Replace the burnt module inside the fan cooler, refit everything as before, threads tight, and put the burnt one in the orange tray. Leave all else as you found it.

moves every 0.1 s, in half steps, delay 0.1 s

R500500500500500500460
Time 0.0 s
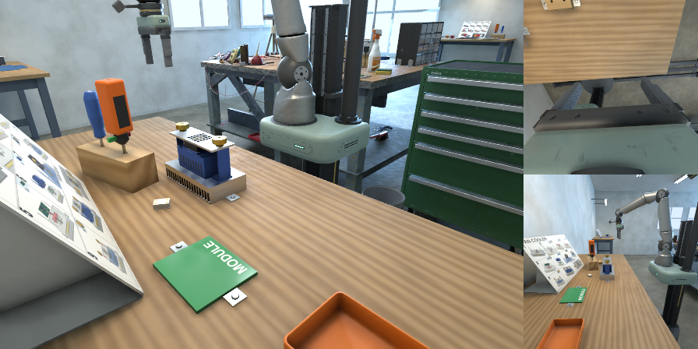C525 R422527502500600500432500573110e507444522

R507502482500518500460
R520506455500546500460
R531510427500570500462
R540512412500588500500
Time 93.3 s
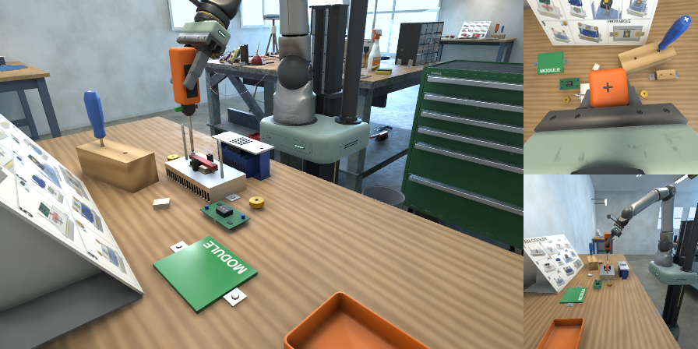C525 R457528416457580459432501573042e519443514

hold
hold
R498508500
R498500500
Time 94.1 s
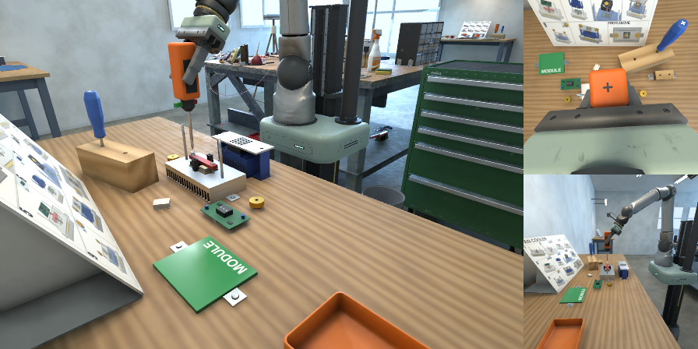C525 R458525416457581460432500573042e519443515

R529488467
R546498454
R546504450
R540506456
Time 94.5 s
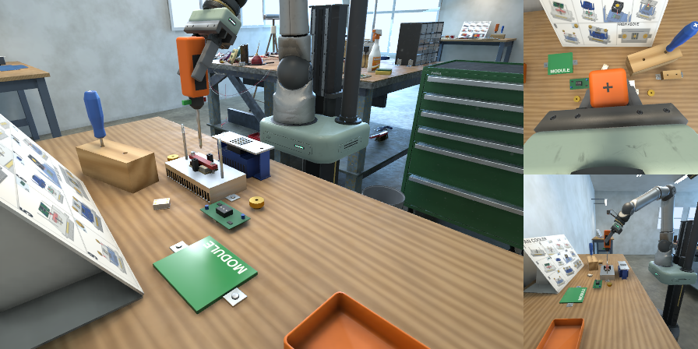C525 R465523408457581460432500573042e519443512

R529514471
R517520485
R506522494
R500518500
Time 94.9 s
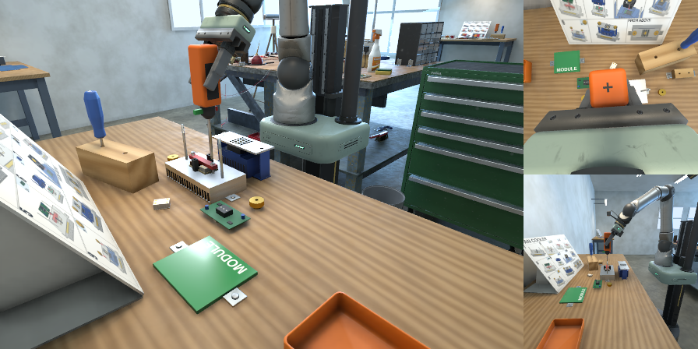C525 R470527402457581460432500573042e519444507

R500516502
R500516500
R500514500
hold
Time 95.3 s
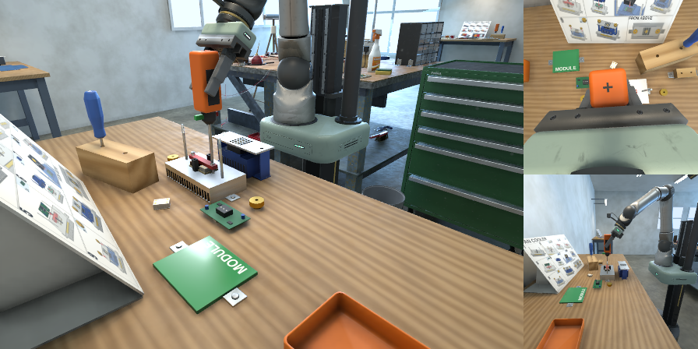C525 R470529402456580459432500573042e518444505

hold
hold
hold
hold
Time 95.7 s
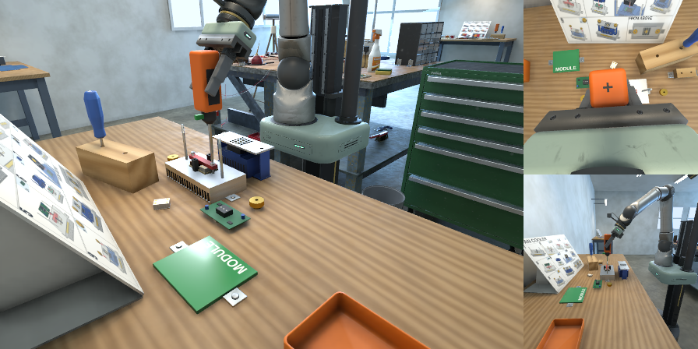C525 R470529402456580459432500573042e518444506

hold
R498514500
hold
hold
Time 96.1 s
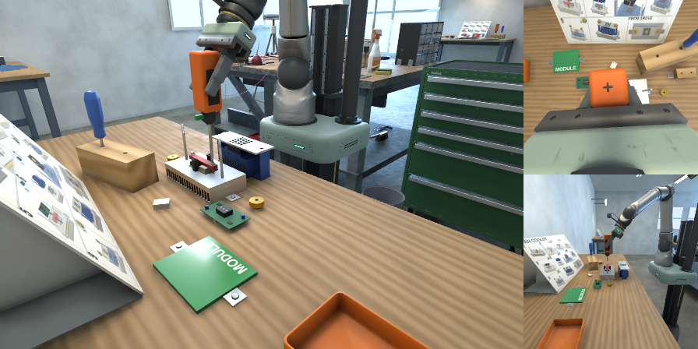C525 R470529402456580459432500573042e518444506

hold
hold
hold
hold
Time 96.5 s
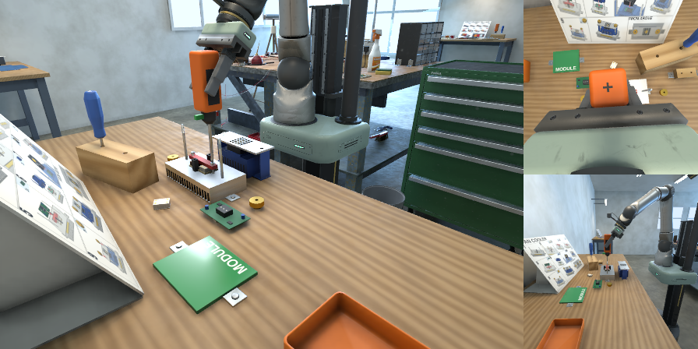C525 R470529402456580459432500573042e518444506

hold
hold
hold
hold
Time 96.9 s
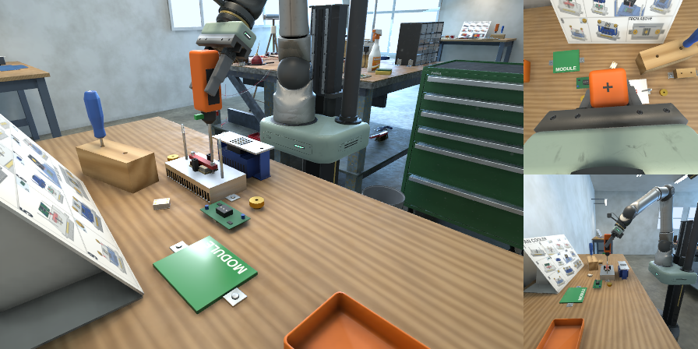C525 R470529402456580459432500573042e518444506

R498514500
hold
hold
hold
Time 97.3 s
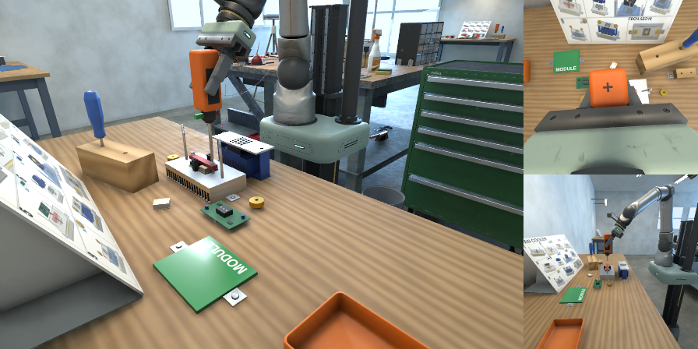C525 R470528402456580459432500573042e518444506

R498514500
hold
hold
hold
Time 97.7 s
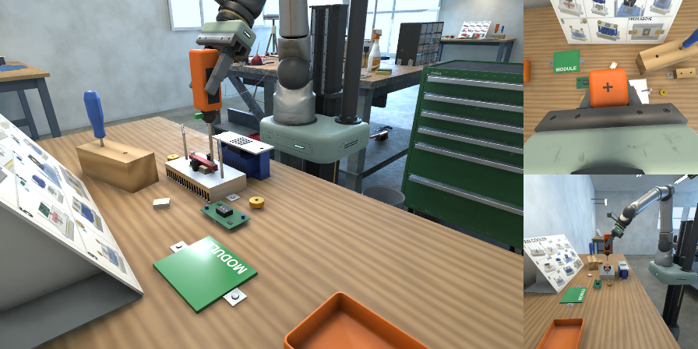C525 R470528402456580459432501573042e518444506

hold
hold
hold
R498516500
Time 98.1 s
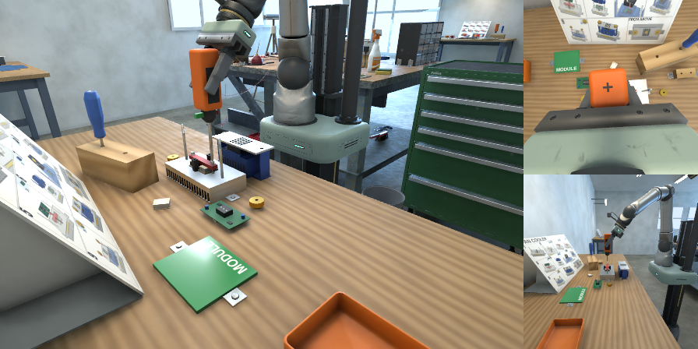C525 R470528402456580459432501573042e518444506

hold
hold
hold
hold
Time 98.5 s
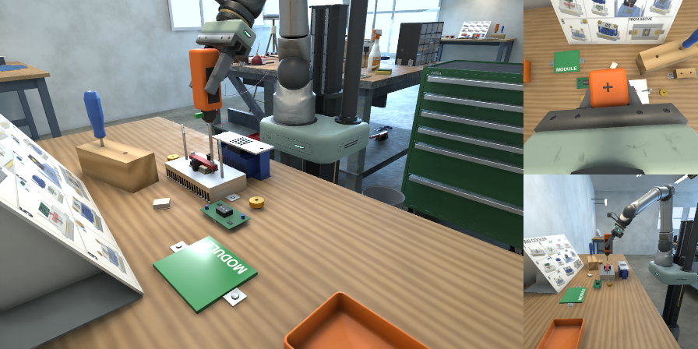C525 R470528402456580459432501573042e518444506

hold
hold
hold
R498508500
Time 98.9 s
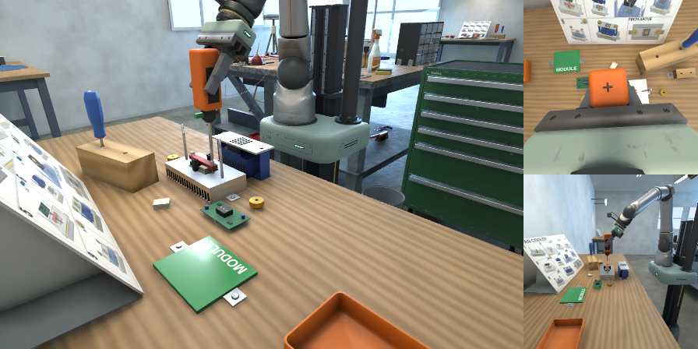C525 R470528402456580459432501573042e518444506

R498500500
R498488500
R498476500
R496466502
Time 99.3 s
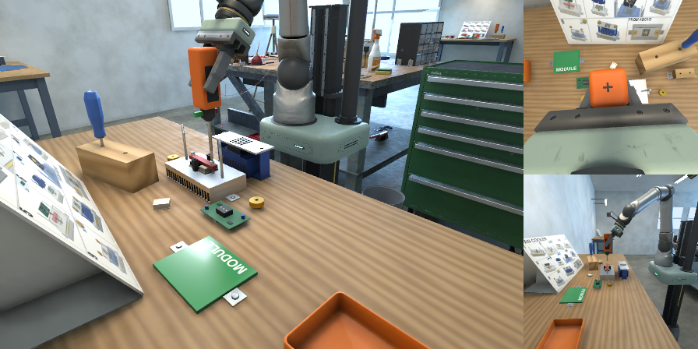C525 R470527402457581460432500573042e518444506

R488464503
R472470507498496500500
R454480508500492500500
R427492515500490500500
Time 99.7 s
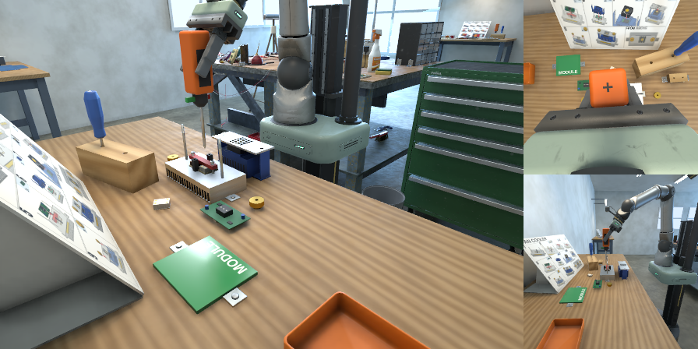C525 R465520403458581458431501572042e518444509

R407500518500488500500
R397500521500486500500
R395498519500486502500
R397500519500486502500
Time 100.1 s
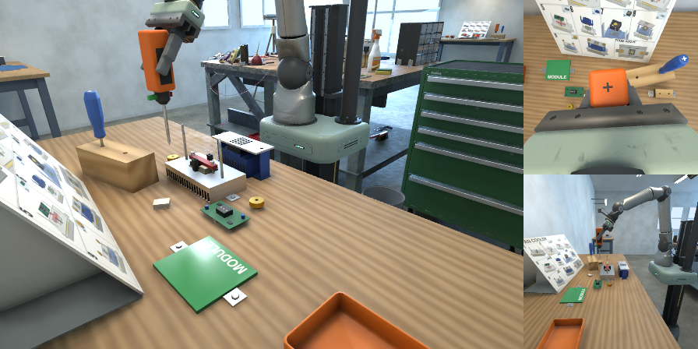C525 R445520407462581455424501565042e513445508

R403500520500486500500
R421500519498488500500
R441502513498490502500
R466510506500494502500
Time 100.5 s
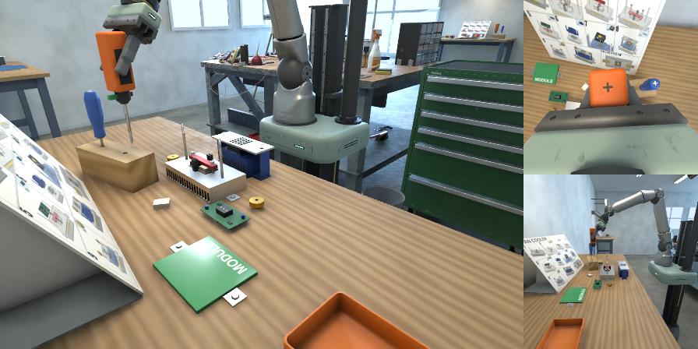C525 R425520411467580451418501557042e503447505

R482518503
R494512502
hold
hold
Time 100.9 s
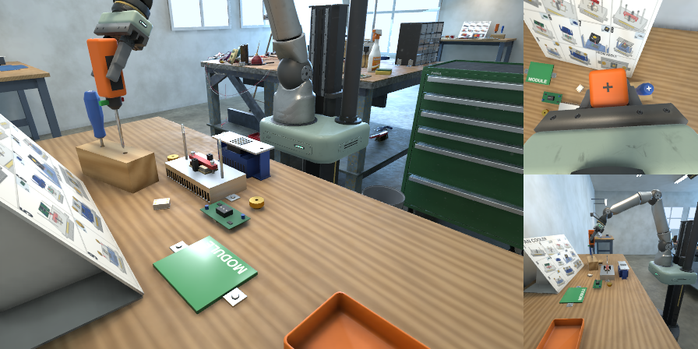C525 R421523412467580450417501556042e499448504

hold
R500512500
R500526500
R500538500502500498500
R500546502
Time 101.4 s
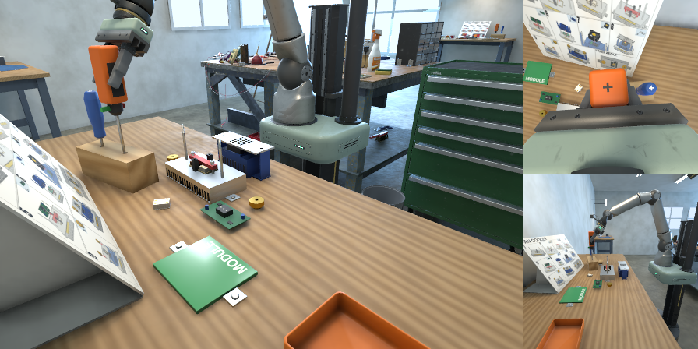C525 R421527412467581451417501556042e499449504

R500552500
R502552500
R502542500
R500530502
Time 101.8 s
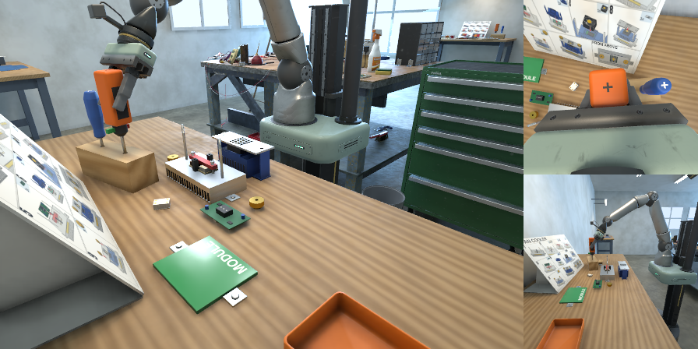C525 R421539412468581451417501556042e495450501

R500514502
hold
hold
R500500500500500500524
hold
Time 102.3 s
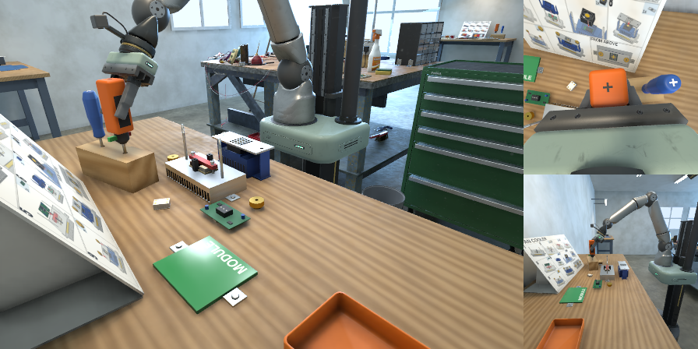C525 R421542412468581451417501556042e494451500

hold
hold
hold
hold
R515492523
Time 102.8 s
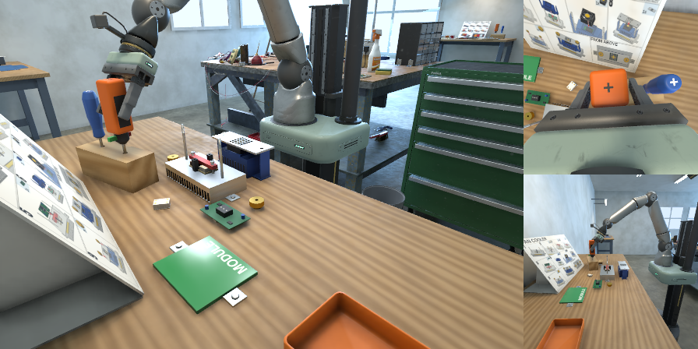C525 R421542412468581451417501556066e494451500

R532484547
R539478558500498500500
R540484550502494498500
R543494532506486496500
